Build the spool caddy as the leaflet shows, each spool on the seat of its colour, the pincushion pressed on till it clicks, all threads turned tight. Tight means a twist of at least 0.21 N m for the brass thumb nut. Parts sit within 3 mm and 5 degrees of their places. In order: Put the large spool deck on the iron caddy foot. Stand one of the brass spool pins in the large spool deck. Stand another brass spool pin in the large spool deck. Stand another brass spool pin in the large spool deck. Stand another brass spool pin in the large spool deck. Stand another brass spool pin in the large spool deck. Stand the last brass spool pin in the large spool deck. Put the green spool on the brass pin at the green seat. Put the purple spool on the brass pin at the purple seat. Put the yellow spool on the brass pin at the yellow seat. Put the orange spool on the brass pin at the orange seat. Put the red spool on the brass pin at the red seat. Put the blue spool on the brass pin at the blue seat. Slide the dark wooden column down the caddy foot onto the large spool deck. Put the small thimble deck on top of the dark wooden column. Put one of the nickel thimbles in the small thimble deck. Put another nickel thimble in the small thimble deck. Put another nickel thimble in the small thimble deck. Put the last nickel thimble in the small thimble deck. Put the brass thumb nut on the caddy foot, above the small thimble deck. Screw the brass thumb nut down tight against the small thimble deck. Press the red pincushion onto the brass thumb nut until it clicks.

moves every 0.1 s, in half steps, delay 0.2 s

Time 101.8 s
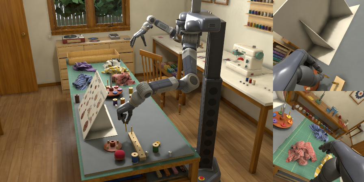C524 R502637799500600500402500479096t515488623i521606624m504606625r487607622l472604602e591625825 L481687570500600500596500472000t515462624i516446626m506456570r490459563l479460556e572644595

L455484617501508502500e474512516
L458486620501508502500e470510516
L460486619502508499500e466506518
L464488620502508499500e460502518
L467490621500508500500e458502519
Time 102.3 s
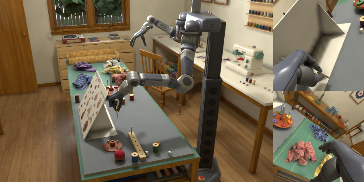C524 R502638799500600500402500479096t515488623i521606624m504606625r487607622l472604602e591625825 L467684603500600500593500464000t515462624i516446626m506456570r490459563l479460556e564647600

L468490622501508502500e455500521
L471488623501508502500
L472488623500510500500
L475490624502510499500
L477492623503508501500t502495499m500500499r500500499l500500499e444488532
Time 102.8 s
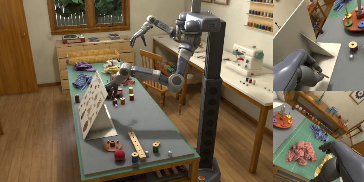C524 R502637800500600500402500479096t515488623i521606624m504606625r487607622l472604602e591625825 L458681637501600501590500457000t515461624i516446626m506456570r490459563l479460556e552647606

L481494623501508502500e443486535
L486494623501508502500e443486544
L491496610500506500500
L495498586500506500500
L500498562
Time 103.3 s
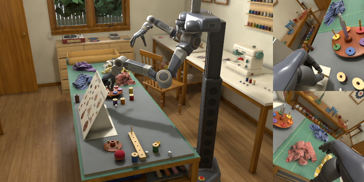C524 R502637800500600500402500479096t515488623i521606624m504606625r487607622l472604602e591625825 L452679671501600501586500450000t516462625i516446626m506456569r490459562l478460556e537643617

L502500543501502502500
L503500525501502502500
L504500509
L503498501
hold
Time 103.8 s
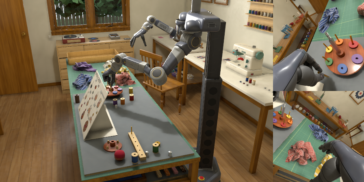C524 R502638800500600500402500479096t515488623i521606624m504606625r487607622l472604602e591625825 L451680685501600501585500447000t516462625i516446626m506456569r490459562l478460555e533643622

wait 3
L503498497
hold
L503500497
hold
hold
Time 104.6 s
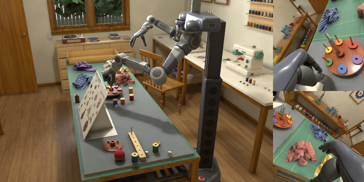C524 R502638800500600500402500479096t515488623i521606624m504606625r487607622l472604602e591625825 L452679684501600501585500447000t516462625i516446626m506456569r490459562l478460555e533643622

L515502524
L526504547501500502500t500495499
L527506554502500504500e500510515
L523508545503500503500e499508512
L517514527e502508510
L508514512501500502500
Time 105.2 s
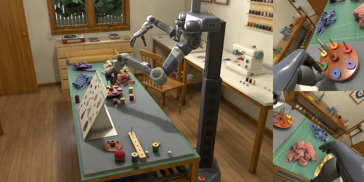C524 R502638800500600500402500479096t515488623i521606624m504606625r487607622l472604602e591625825 L456681694499600502585502447000t515462625i516446626m506456569r490459562l478460555e533645625

L503508501
hold
hold
hold
L502500499
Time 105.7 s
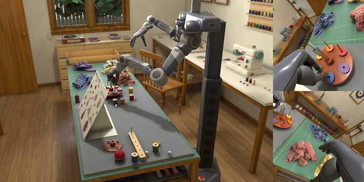C524 R502638800500600500402500479096t515488623i521606624m504606625r487607622l472604602e591625825 L457683697499600503585502447000t515462625i516446626m506456569r490459562l478460555e534646626

L501504497
L501508497
L501512497
L502514499
L504512498
L504506498
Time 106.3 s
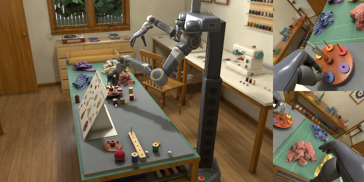C524 R502638800500600500402500479096t515488623i521606624m504606625r487607622l472604602e591625825 L457686697499600503585502447000t515462625i516446626m506456569r490459562l478460555e535647626

hold
hold
Lt500497499i500502499
L501498497500498500500t500501500i500501500
Lt500502500i500498500
L502498499500502500500t500503500i500497500
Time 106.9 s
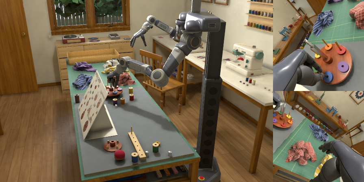C524 R502638800500600500402500479096t515488623i521606624m504606625r487607622l472604602e591625825 L457687697499600503585502447000t515462625i516445626m506456569r490459562l478460555e535648627

Lt500504500i499496500
L503492497t500507500i499492500m500500501r500500501l500500501
L510468498m500500502r500500502l500500502
L519442494t500504499m500500502
L542428472m500500502r500500502l500500502e510492469
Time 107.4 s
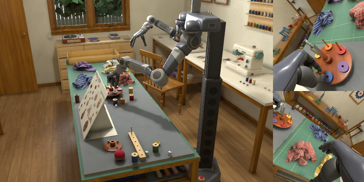C524 R502638800500600500402500479096t515488623i521606624m504606625r487607622l472604602e591625825 L457686697499600502585502447005t515468625i516440626m506456570r490459562l478460556e535647626

L565428446m500500502r500500502e530500451
L572446417m500500502
L568470394499502498500t500499500m500500502
L563490383r500501501l500501501
L557502379m500500501e591520458
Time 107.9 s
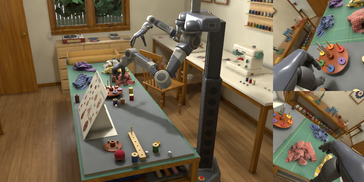C524 R502638800500600500402500479096t515488623i521606624m504606625r487607622l472604602e591625825 L471669683498600503585503447009t515470624i515436626m506456573r490459565l478460558e547649614

L549508376l501501501e590514466
L545514376498502496500e586512476
L543518377e582512487
L539522374e575508490
L537524373497500499500e565502492
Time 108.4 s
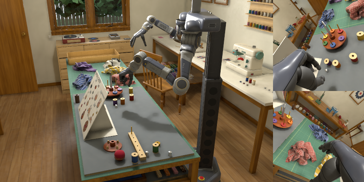C524 R502637800500600500402500479096t515488623i521606624m504606625r487607622l472604602e591625825 L485670650499600502584502446008t515469624i515436626m506456574r490460566l479461559e572654606

L533526375497502499500e551498492
L531528376e539492489
L529528375e530488484
L524530375e520484480
L521532376e509478476
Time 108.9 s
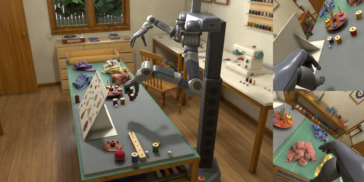C524 R502638800500600500402500479096t515488623i521606624m504606625r487607622l472604602e591625825 L493677615499600501584501445008t515469624i515436626m506456574r491460566l479461559e586654604

L516534376
L509534375497502499500
L497532383
L486530392
L478522422
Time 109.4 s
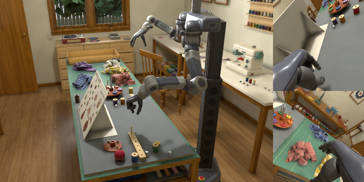C524 R502637799500600500402500479096t515488623i521606624m504606625r487607622l472604602e591625825 L497687581500600501583500444008t515469624i515436626m506456574r491460566l479461559e583646596

L476512456
L483504481
hold
hold
L503498503498500501500
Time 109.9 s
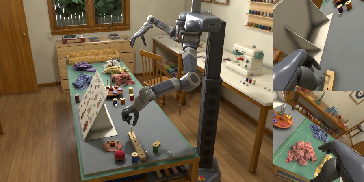C524 R502638799500600500402500479096t515488623i521606624m504606625r487607622l472604602e591625825 L491691566500600501583500444008t515469624i515436626m506456574r490460566l479461559e574640592

hold
hold
hold
hold
L503500501
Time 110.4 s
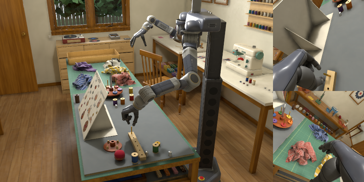C524 R502637799500600500402500479096t515488623i521606624m504606625r487607622l472604602e591625825 L491691566500600500583500444008t515469624i515436626m506456574r490460566l479461559e574640592

hold
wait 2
L503512501e502500499
L503526503e501502502
L503530503
L502528504
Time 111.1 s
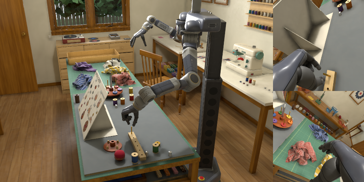C524 R502638799500600500402500479096t515488623i521606624m504606625r487607622l472604602e591625825 L492694567500600500583500444008t515469624i515436626m506456574r490460566l479461559e574641592

L501516502
L503504501
hold
hold
Lt500497500i500506499
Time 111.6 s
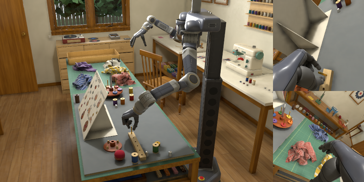C524 R502637799500600500402500479096t515488623i521606624m504606625r487607622l472604602e591625825 L492698567500600500583500444008t515469624i515436626m506456574r490460566l479461559e574642593

Lt500496500
Lt500496500i501506500
Lt500496500i500504500
Lt500496500i500504500
Lt500496500i501505500
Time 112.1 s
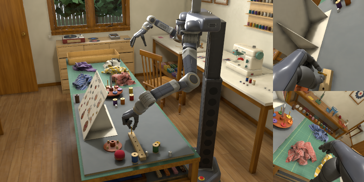C524 R502637799500600500402500479096t515488623i521606624m504606625r487607622l472604602e591625825 L492698567500600500583500444001t515465624i516443626m506456574r491460566l479461559e574642593

Lt500496500i501505500
Lt500499499i500502499
L500496500t500497499i500503498m500500498r500499498l500500499
L501480502t500495498i500504498m500500497r500500497l500500498
L502464504t501494499
